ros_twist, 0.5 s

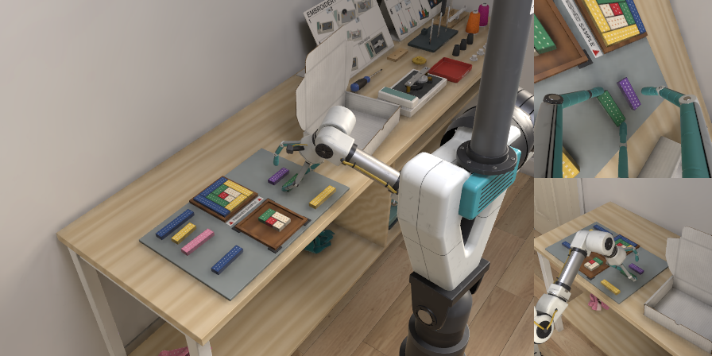R 641 -191 38, 57 9 -82, 54 -79 29, 83, tips 0 -48 200, 40 23 199, -42 25 199. Base. Camera -324 711 1094, 59 -50 -63, -68 -73 -6

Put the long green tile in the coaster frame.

twist: {linear: {x: -0.012, y: 0.030, z: 0.042}, angular: {x: -0.01, y: 0.00, z: 0.22}}
gripper: {position: 0.080}
thumb: {thumb_x: 0.000, thumb_y: 0.000, thumb_z: 0.000}
index: {index_x: 0.000, index_y: 0.000, index_z: 0.000}
middle: {middle_x: 0.000, middle_y: 0.002, middle_z: 0.000}
cmd_vel: {linear: {x: 0.000, y: 0.000}, angular: {z: 0.000}}
